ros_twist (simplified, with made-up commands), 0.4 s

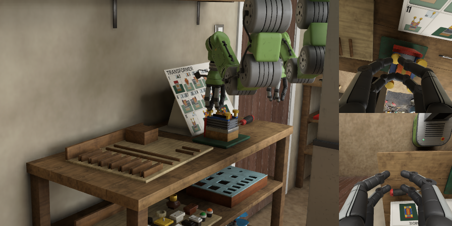R 332 -504 135, 0 0 -100, 0 100 0, 22, tips 18 -19 147, 18 19 147, -18 19 147, -18 -19 146. L 429 -129 139, 0 0 -100, 19 -98 0, 9, tips 20 12 145, 18 -13 146, -18 -5 142, -18 5 142. Base. Camera -513 1476 536, 57 -79 -22, -81 -59 2

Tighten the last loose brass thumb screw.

right_twist: {linear: {x: 0.000, y: 0.000, z: 0.000}, angular: {x: 0.00, y: 0.00, z: 0.00}}
right_gripper: {position: 0.023}
right_thumb: {thumb_x: 0.000, thumb_y: 0.000, thumb_z: 0.000}
right_index: {index_x: 0.000, index_y: 0.000, index_z: 0.000}
right_middle: {middle_x: 0.000, middle_y: 0.000, middle_z: 0.000}
right_ring: {ring_x: 0.000, ring_y: 0.000, ring_z: 0.000}
left_twist: {linear: {x: 0.000, y: 0.000, z: 0.000}, angular: {x: 0.00, y: 0.00, z: 0.00}}
left_gripper: {position: 0.064}
left_thumb: {thumb_x: 0.000, thumb_y: 0.119, thumb_z: 0.033}
left_index: {index_x: 0.000, index_y: -0.147, index_z: 0.050}
left_middle: {middle_x: 0.000, middle_y: -0.137, middle_z: 0.045}
left_ring: {ring_x: 0.000, ring_y: 0.137, ring_z: 0.045}
cmd_vel: {linear: {x: 0.000, y: 0.000}, angular: {z: 0.000}}
